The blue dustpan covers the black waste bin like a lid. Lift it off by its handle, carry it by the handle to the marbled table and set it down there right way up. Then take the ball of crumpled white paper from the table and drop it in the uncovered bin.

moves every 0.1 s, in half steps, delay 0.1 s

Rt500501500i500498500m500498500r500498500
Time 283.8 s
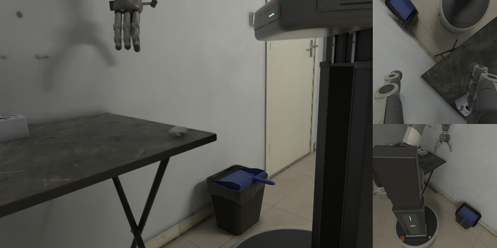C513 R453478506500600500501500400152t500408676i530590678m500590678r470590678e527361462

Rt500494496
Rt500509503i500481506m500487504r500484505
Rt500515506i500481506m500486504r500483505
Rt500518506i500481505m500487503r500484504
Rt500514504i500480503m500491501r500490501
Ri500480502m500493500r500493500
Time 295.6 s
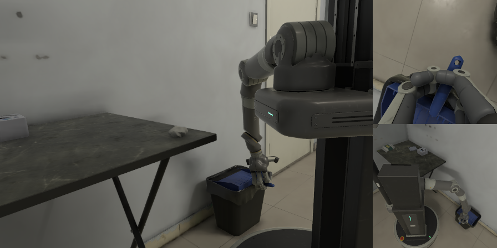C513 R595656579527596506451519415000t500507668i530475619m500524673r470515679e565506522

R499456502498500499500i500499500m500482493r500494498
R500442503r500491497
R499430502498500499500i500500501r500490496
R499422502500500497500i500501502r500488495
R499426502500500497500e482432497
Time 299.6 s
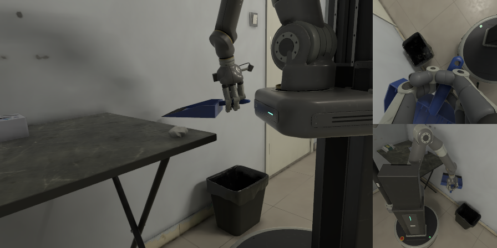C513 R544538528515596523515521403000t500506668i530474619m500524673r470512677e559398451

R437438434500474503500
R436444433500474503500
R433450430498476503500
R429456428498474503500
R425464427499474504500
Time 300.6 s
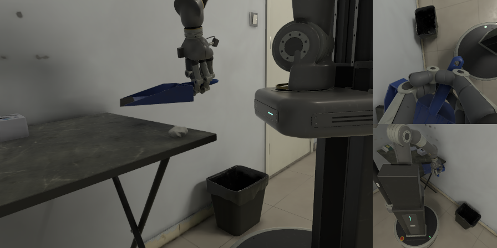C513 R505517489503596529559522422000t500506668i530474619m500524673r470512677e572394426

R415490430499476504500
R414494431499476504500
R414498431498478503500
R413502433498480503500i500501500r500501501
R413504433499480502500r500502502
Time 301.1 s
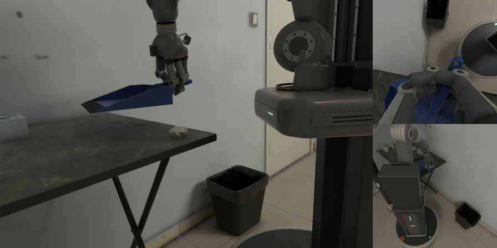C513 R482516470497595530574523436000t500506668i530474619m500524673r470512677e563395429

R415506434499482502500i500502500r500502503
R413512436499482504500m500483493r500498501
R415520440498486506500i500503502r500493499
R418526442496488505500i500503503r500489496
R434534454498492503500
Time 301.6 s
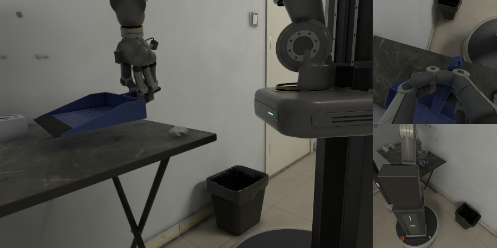C513 R458521452493595530582523448000t500506668i530475618m500524673r470516680e544399434

R458544470
R480542487
R494532498i500498502r500497498
R500524500i500498503r500496497
R501522498i500497503r500495496
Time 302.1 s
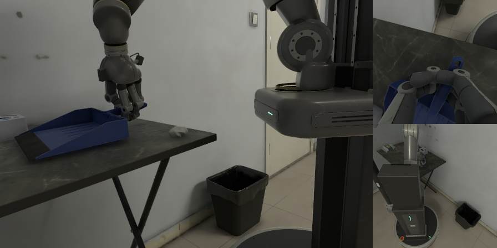C513 R452532448492595531583523449000t500506668i530474619m500524673r470515679e533403436

R501516498i500499504r500493496
R502504501i500501503r500491496
R502498501496500502500i500503501r500490497
hold
R500498500496500502500t500510493i500502499m500489496r500501501
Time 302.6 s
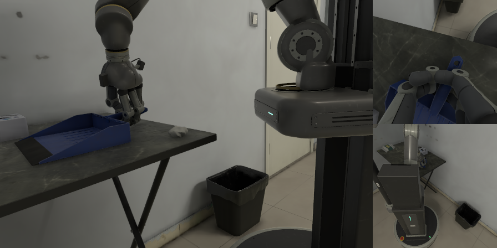C513 R452534448492595530583523449000t500506668i530474619m500524673r470513677e533404436

Rt500480506i500503499m500511500r500508499
R500498500496500502500t500479507i500503499m500510500
Rt500478508i500503500m500509499r500508499
Rt500478505i500502501m500509498r500508498
Rt500479503i500500502m500510499r500507500
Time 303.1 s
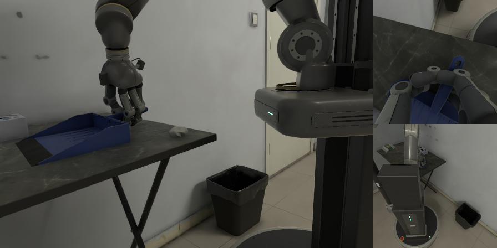C513 R452533448491596528583523449026t500485675i530477618m500534672r470522676e533403436

R502504501501500498500t500480502i500499503m500512500r500503500
Rt500479501i500497503m500508501
R500502500i500496502m500504501r500499501
Ri500496501
Rt500496500i500497499
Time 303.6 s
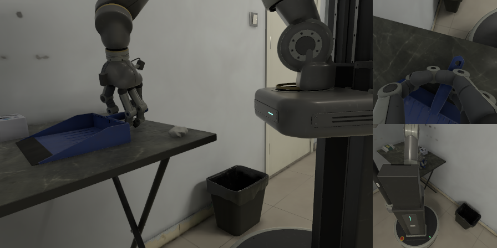C513 R452533448492595529583522449062t500460677i530473621m500545673r470525676e533404436

Ri500500497
Ri500502496
Ri500505499
R502498497i500507501
R507494491i500507502
R515492484i500506503
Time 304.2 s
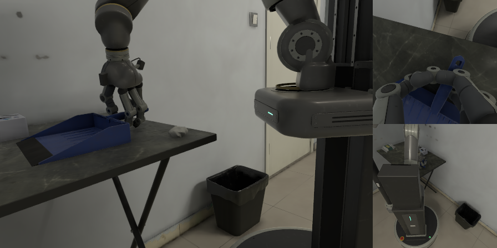C513 R453533447492596529583522449063t500459677i530478618m500545673r470525677e533403436

R520494477i500501503
R520492475t500495500i500496501m500499503r500500501
R518484476t500493499i500495499m500498503
R514466485t500492499i500496498m500498503
R506446495m500500503
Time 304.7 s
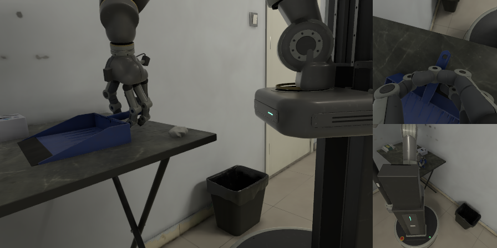C513 R458528442491595529583523449067t500454676i530476620m500544676r470525677e540400433

R501438498t500496499
R498442499t500498500
R498454499t500498500
R500468500
R499482502
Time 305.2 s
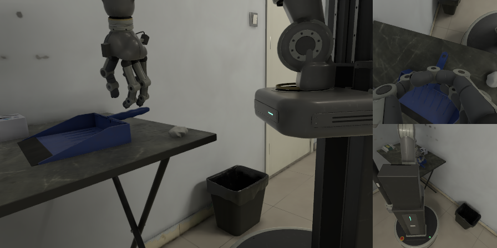C513 R458515441491595529583523449072t500450676i530475619m500545678r470525677e548398431

R500494500
hold
R500500500
Rt500505500i500501506m500495500r500504501
R505498496t500499500i500553555m500504500r500524501
R515492491497500500500t500499500i500571557
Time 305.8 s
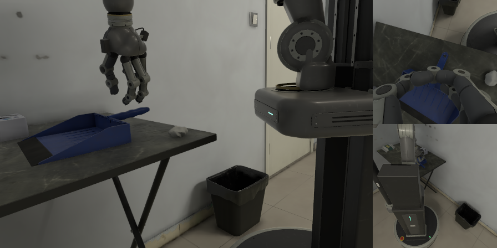C513 R458514441492595529583522449069t500451676i530479633m500543678r470530678e549397431

R530486480494500498500i500567544
R543480470490502497500r500508499
R559484460485502496500i500516502
R571490451479502494500i500507501
R577496446478502493500
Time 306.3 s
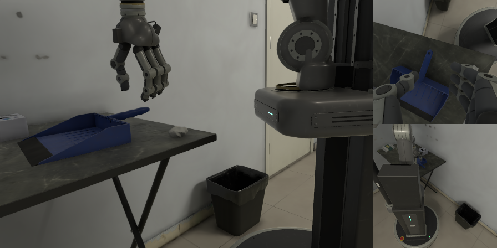C513 R472510431494598517583514446076t500449676i530547678m500549678r470549678e562395426

R578502444478500493500
R574508451479500494500
R563508458482502494500
R546508467488502496500
R530506478492500497500
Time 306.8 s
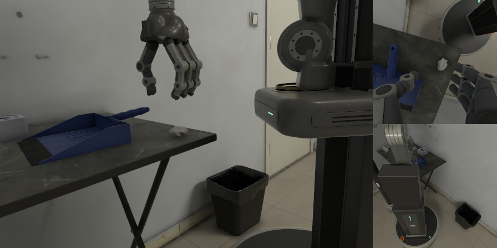C513 R490511419498600502583502444076t500449676i530549678m500549678r470549678e577394421

R517502488
R505500496
hold
hold
R500502500t500501500i500499500m500499500r500499500
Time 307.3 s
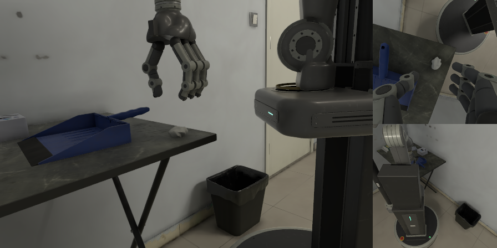C513 R492512417500600500583500444076t500449676i530549678m500549678r470549678e578394421

R503510500t500503500
R503522500t500513499i500493500m500493500r500493500
R501538498t500502500i500499500m500499500r500499500
R501550498t500513498i500492499m500492499r500492499
R503560500t500498500i500499500m500499500r500499500
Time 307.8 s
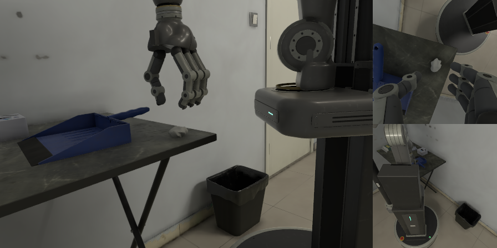C513 R492520417500600500583500444066t500456675i530545678m500545678r470545678e573394422

R503564500
R501556498
R501544498
R502532501
R500522500
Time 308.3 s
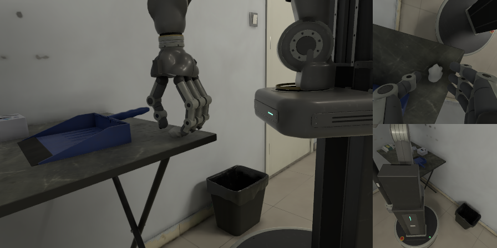C513 R493534417500600500583500444066t500455675i530544678m500544678r470544678e562395426

R500510500
hold
R500500500
hold
R500500500t500504500i500496500m500496500r500496500
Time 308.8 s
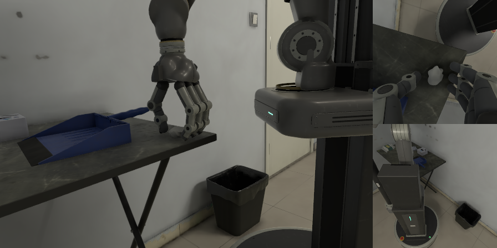C513 R493535416500600500583500444066t500454675i530544678m500544678r470544678e561395426

Rt500512500i500488500m500488500r500488500
Ri500488500
Rt500512500i500488500m500488500r500488500
Rt500511500i500488500m500488500r500488500
Rt500511500i500488500m500488500r500488500
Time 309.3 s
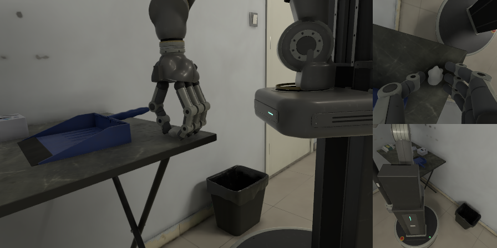C513 R493535416500600500583500444039t500468676i530529678m500529678r470530678e561395426

Rt500511500i500488500m500488500r500488500
Rt500511500i500488500m500488500r500488500
Rt500511500i500495500m500494500r500495500
Rt500505500i500495500m500494499r500495500
Rt500505500m500495499r500497500
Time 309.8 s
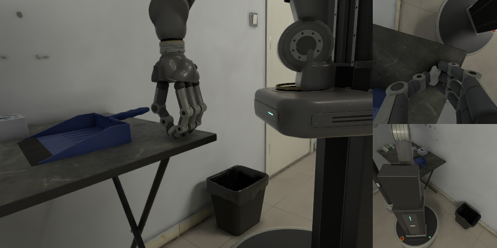C513 R493535416500600500583500444016t500480676i530516678m500519679r470516678e561395426

Rt500503498i500497499m500495498
Rt500507498i500496499m500493498r500496499
Rt500511496i500494498m500491497r500495498
hold
hold
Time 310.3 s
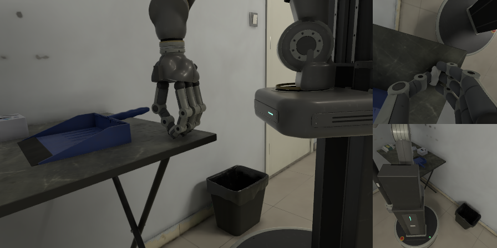C513 R493535416500600500583500444011t500483675i530511677m500517679r470510677e561395426

hold
R500490500m500492498r500499500
R500476500t500507497m500492498
R500460500r500499500
R500448503i500498500r500499500
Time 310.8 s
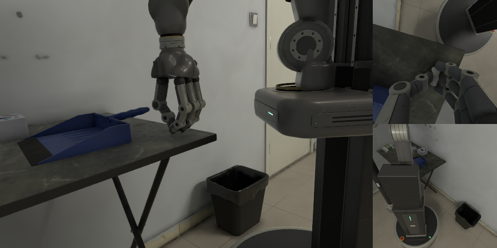C513 R493530416500600500583500444005t500487674i530509677m500515678r470509677e566394425

R501434506m500493498
R503426510t500505498r500499500
R503432512i500498499e549502479
R505444514t500505498m500494498r500499500
R504460511
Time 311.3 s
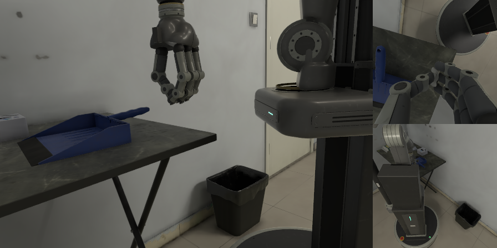C513 R494512419499600500583500444002t500488674i530508676m500513678r470508677e580395420

R504476508
R499488504
hold
hold
hold
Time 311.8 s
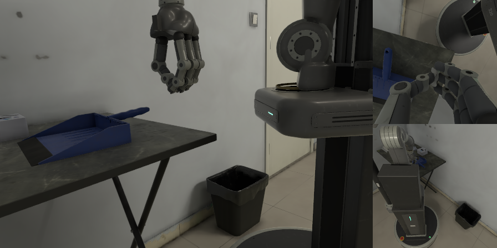C513 R494509420500600500583500444001t500488674i530507676m500513678r470508677e582395419

R505506514500504500500
R510512530500510500500
R515518549500518500500
R520524569500524500500
R522530586503530500500
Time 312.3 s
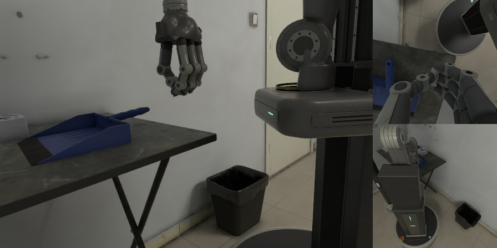C513 R497513431500600499575500434001t500488674i530507676m500512678r470508677e582395419

R525534595503534500500
R524538600504534501500
R523540601504534501500
R521542600507532501500
R521544597507532501500
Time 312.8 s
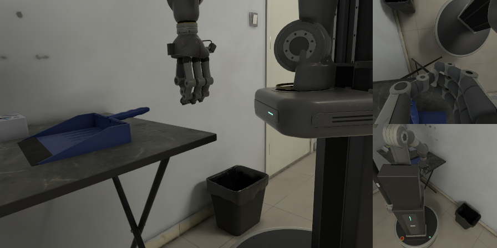C513 R503523458500600502550502414001t500488674i530507676m500512678r470508677e575394424

R522546596506532502500
R522548596506532502500
R522550596509530502500
R523552594509530502500
R525556592508530503500
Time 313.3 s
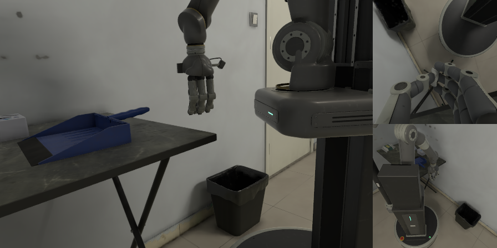C513 R510537484500600507522507403001t500488674i530507676m500512678r470508677e562395436

R524558590508530503500
R526560588509528505500e457522568
R528560585509528505500
R531562584509528505500
R531564584509526505500
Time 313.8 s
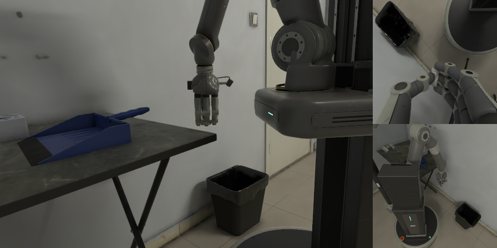C513 R518554508499599513495513401000t500488674i530507676m500512678r470508677e549402456

R532566583509526505500
R533564581509526505500
R534564580509524505500
R537566579508524506500
R537566579508524506500
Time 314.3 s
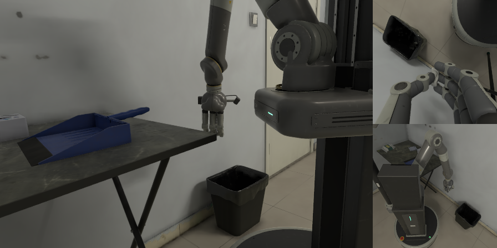C513 R528572530499598520470519406000t500489673i530507676m500512678r470508677e542415477

R537566579508522506500
R537564579508520506500
R540564579508520506500
R540564579508520506500
R539564581508520506500
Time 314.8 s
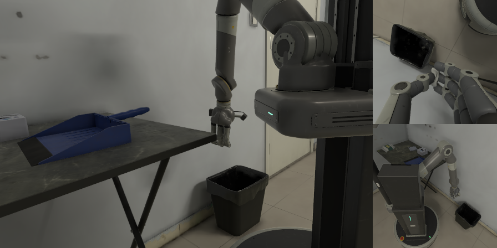C513 R539590552499597526451522416000t500489673i530507676m500512678r470508677e546432498

R539562581508520506500
R539562581508518506500
R538562582508516506500
R536562581507516508500
R536562581505516506500
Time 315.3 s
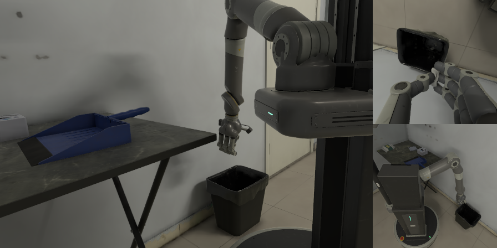C513 R551607575498595531436523427000t500489673i530507676m500512678r470508677e555451513

R536562581506514505500
R533566581506512505500
R533568578506512505500
R531572574506510505500
R526578571506508505500
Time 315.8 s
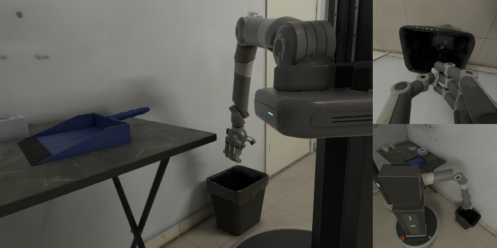C513 R561626596499594535427523436000t500489673i530507676m500512678r470508677e565476522

R522586560505506504500
R516592548503504502500
R508590529503502502500e504612495
R502580514e497596490
R496558505e497570490
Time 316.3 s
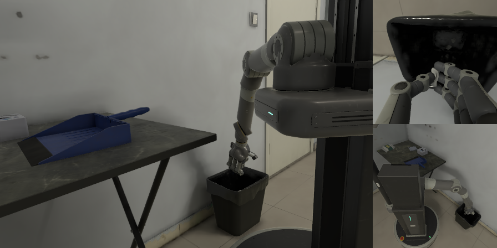C513 R565650607498593537424522439000t500489673i530507676m500512678r470508677e570506522

R496538502e497544490
R496518502e499522494
Re501506498
hold
hold
